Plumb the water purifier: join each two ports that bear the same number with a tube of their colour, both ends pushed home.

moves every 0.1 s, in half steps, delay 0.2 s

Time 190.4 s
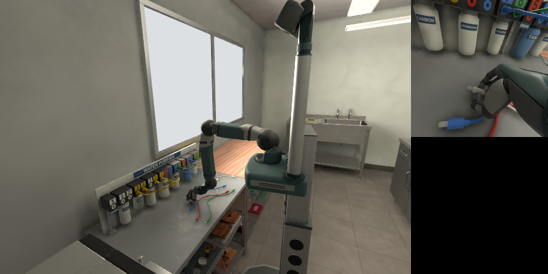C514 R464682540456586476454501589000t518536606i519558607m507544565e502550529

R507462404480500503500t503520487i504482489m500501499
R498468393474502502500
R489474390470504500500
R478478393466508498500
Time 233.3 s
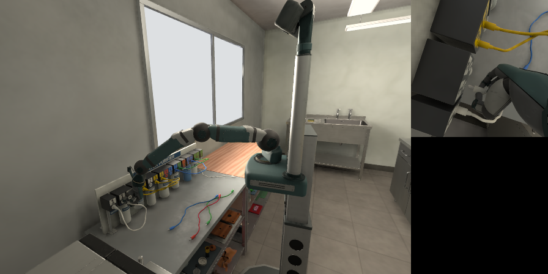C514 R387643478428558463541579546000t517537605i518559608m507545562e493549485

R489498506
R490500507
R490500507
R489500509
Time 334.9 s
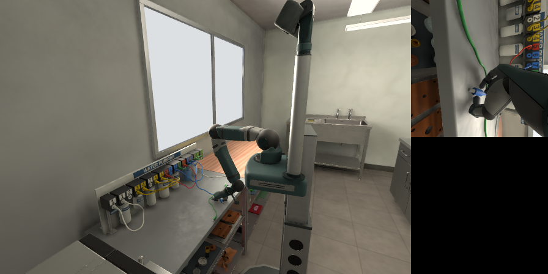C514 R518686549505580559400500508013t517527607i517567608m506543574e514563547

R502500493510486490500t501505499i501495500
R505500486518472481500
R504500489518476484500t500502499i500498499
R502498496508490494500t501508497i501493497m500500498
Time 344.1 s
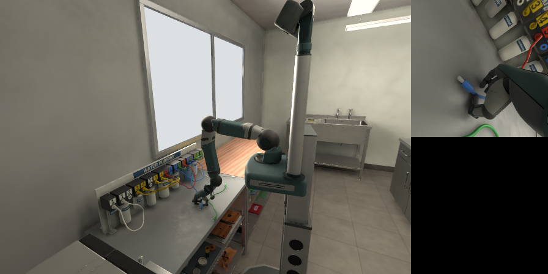C514 R485687538505598517404500527015t517526606i517568607m506544574e503547529

R509498488t500503499i501496499m500500499
R508498481498498501500t500502500i500498500m500499500
R506500478t500506498i501494498m500500498
R503502478497496500500t500499500i500500501m500500501
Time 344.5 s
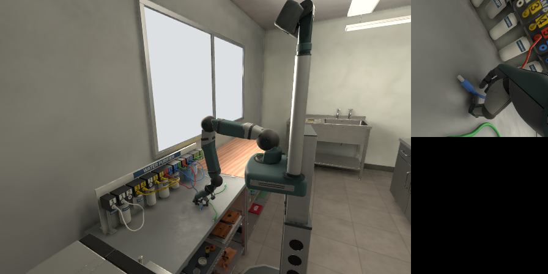C514 R486687536504599516404500526011t517528606i518565607m506543574e503547528

R500504477t501504499i501495499m500500499
R500502480498496501500t500498501i499502501m500500501
R498502484
R498500491500498500500i499503501
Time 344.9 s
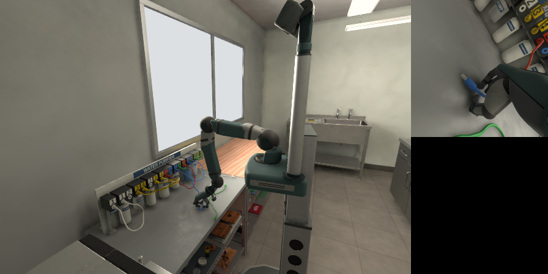C514 R486687531504599515403500524007t518531605i518562607m506543573e501548526

hold
hold
Ri500501500
hold
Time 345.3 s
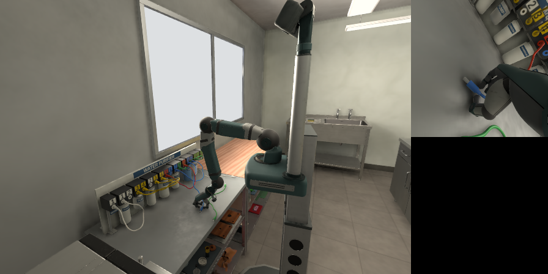C514 R486687530504599515403500523010t517529606i518565608m506543574e501548525

R502502499500502500500t500497500i500504500
R509502495494508502500
R517500492490514503500
R513500487487514503500
R504500482490512503500i499501500
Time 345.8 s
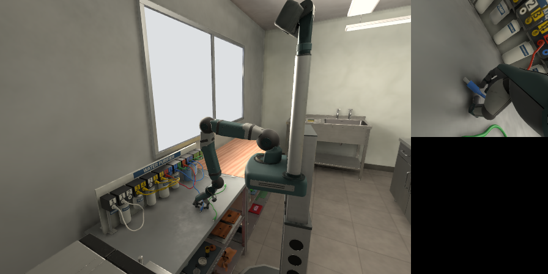C514 R487687529503599513404500527014t517527606i518568607m506543574e501548525

R497498480492506503500i499500500
R497498482494502502500
R497498490i500499500
hold
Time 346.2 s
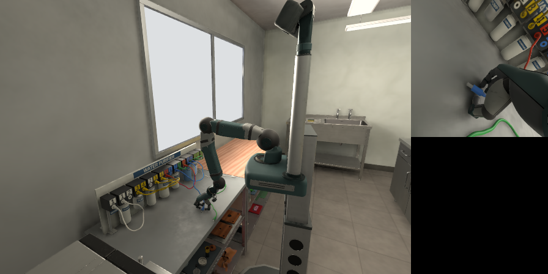C514 R488687526502600506406500533015t518526606i517569607m506543574e500548523

hold
R500500500500500500500
Rt500505500i500495500
R505498504500502500500
R509494505
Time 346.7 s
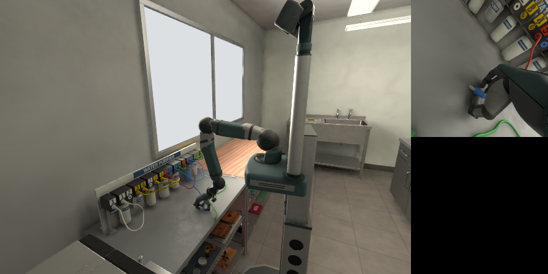C514 R488687525502600505406500534014t517527606i517567607m506543574e500548523

R508494504500502500500i500496500
Rt500501500
R503500500497506502500t500501500i500498500
R501502502492512503500t500500499i500498499
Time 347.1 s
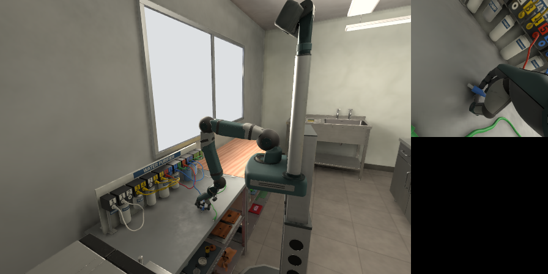C514 R489686525502600505406500535007t517531606i518562608m506543574e500547523

R498502501488520504500t500505498i501493497m500500498
R497500502483526508500t500501499i500498499m500501500
R495500504482530509500t501504499i501496499m500500498
R494500505483530511500t500499501i499503501m500500502
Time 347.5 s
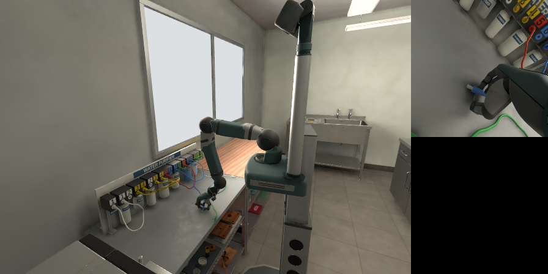C514 R488686525498600497411500546003t517533605i518559606m506543573e500548524

R489502506483530513500i499503502
R489502506483530513500t500499501
R488502504484528515500t500499501
R489500506484528515500i500500499
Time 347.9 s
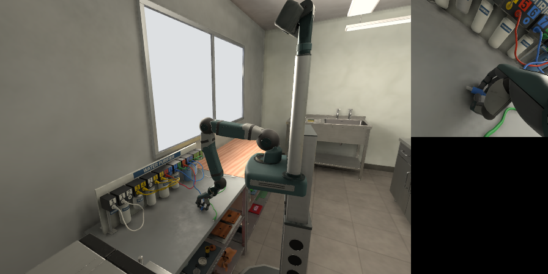C514 R486687526488598486423500564005t518532606i518562608m506543575e501549526

R488502507483528518500
R486502508485528519500
R488502507485526519500t500501499
R491502505484526522500
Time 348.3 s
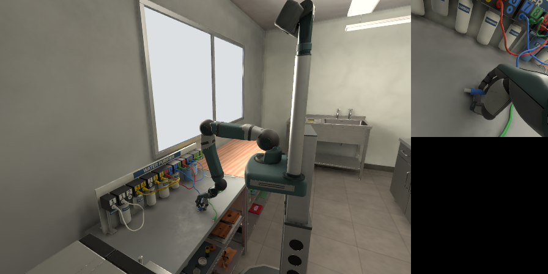C514 R483687527473594478437500578006t518532607i518562608m506543575e501553526

R492502503486524524500
R496502501487522523500
R497502502491514515500
hold
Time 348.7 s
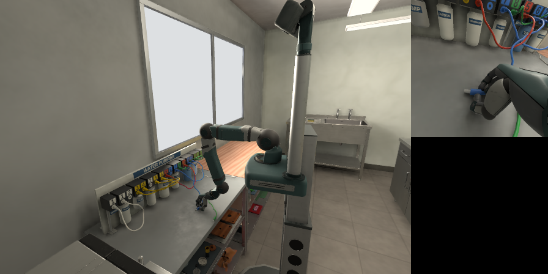C514 R481687527457587475450500587005t517532606i518562607m506543575e500557527

hold
Rm500500499
R500500500
R492500499500498500500
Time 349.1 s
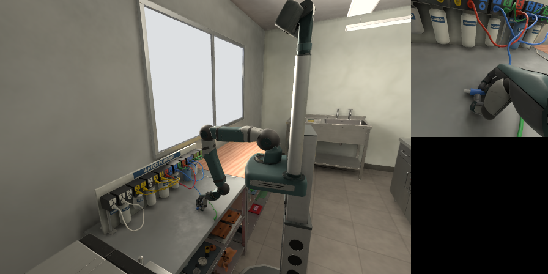C514 R480687527452584475454500589005t517532606i518562607m506543575e500560527

R480500497500496500500t500500501
R470500498502496499500
R466500499502494499500
R463500498502494499500m500500501
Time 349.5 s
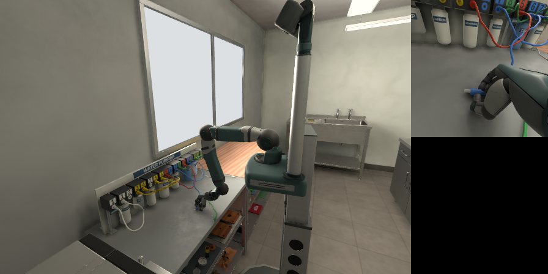C514 R477687527453584474452500588005t518532607i518562607m506543574e500559526

R463500498500494500500
R469500499500496500500
R476502498499496498500t500500499
hold
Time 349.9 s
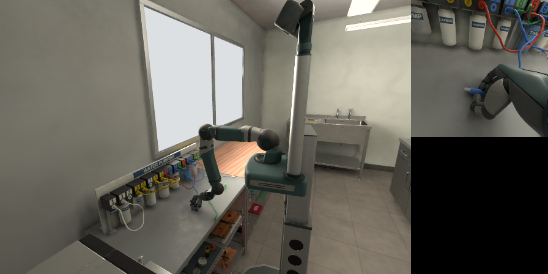C514 R470687527454585473449500586005t518532607i518562607m506543574e499557524

hold
R500500500500500500500
hold
hold
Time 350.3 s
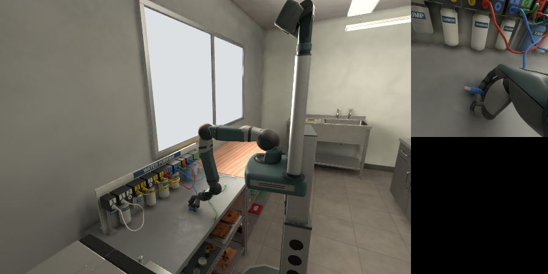C514 R468687526455585472448500585005t518532606i518562607m506543574e499557523

hold
R498498497
R496498495500498500500
R496500495
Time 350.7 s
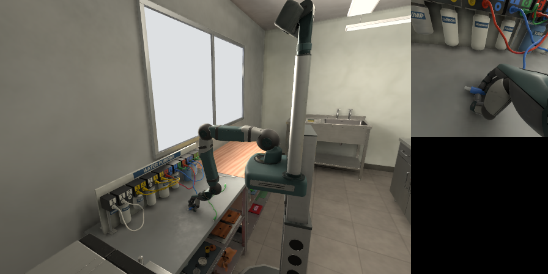C514 R468687526455585472448500585005t518532606i518562607m506543574e498557523

hold
hold
hold
hold
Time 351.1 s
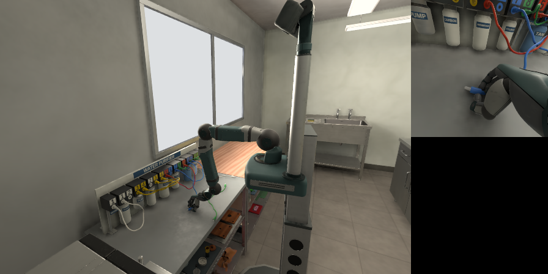C514 R468687526455585472447500585005t518532606i518562608m506543574e498557522

hold
hold
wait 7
Rt500504500i500496500
hold
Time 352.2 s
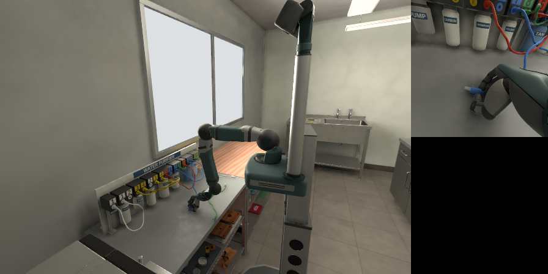C514 R468687526455585472447500585005t518532606i518562608m506543574e498557522

Rt500504500i501495500
Rt501502499i501497499
R500500500t501510494i502489494m500500497
Rt502518489i503482488
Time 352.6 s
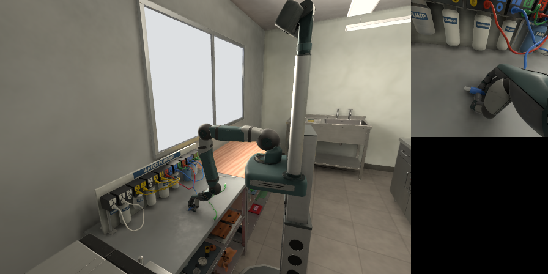C514 R468687526455585472447500585002t518534607i518560608m506543574e498557522

Rt502521487i504481487m500500497
Rm500500497
Ri503481488m500500497
Rm500500497
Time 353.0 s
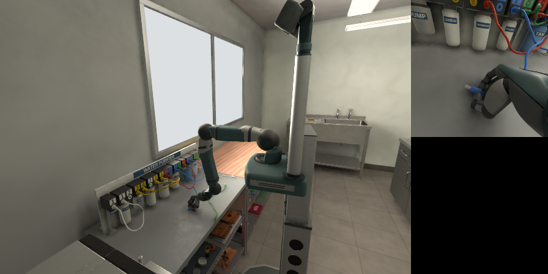C514 R468687526455585472447500585000t518536606i519558607m506543571e498557522

Rm500500497
hold
Rt503520487m500500497
hold
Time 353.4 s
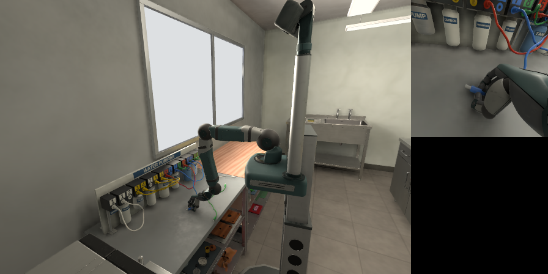C514 R468687526455585472447500585000t518536606i519558607m506543567e498557522

Rm500500497
hold
hold
Rm500501499
hold
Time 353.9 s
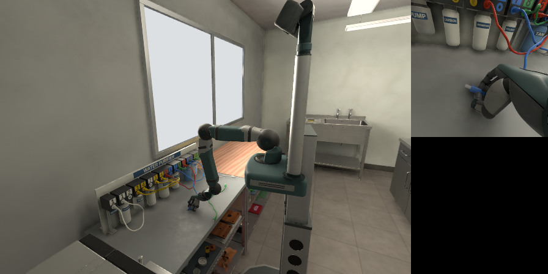C514 R468687526455585472447500585000t518536606i519558607m506544563e498557522

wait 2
R500496500
R500484500497502500500
R502468499493506498500
R504446499486510495500
R508428497482514493500
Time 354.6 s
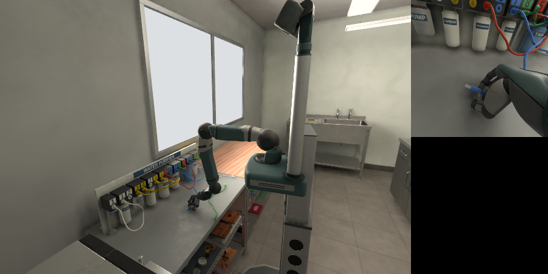C514 R468684526455584471449502586000t518536606i519558607m506544563e499553522

R509408495477520493500
R511394494474522490500
R511386494473524488500
R509386495473526488500
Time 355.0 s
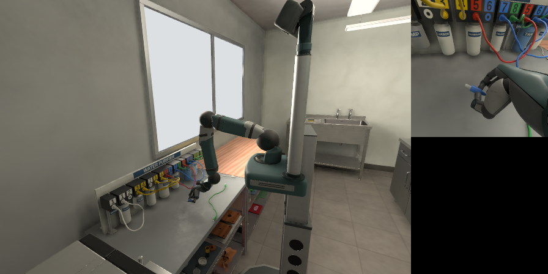C514 R470666525455582464461518590000t518536606i519558607m506544563e503532520

R504388499475526487500
R498388504476526488500
R491388515479526489500
R480394526479528489500
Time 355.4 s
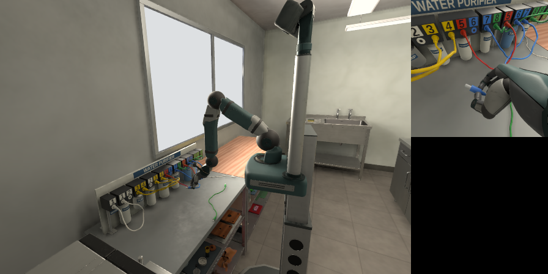C514 R471646524455579458477535591000t518536606i519558607m506544563e513512516

R464410545480530487500
R449432562480532487500
R440468576483534488500
R436500585484534489500
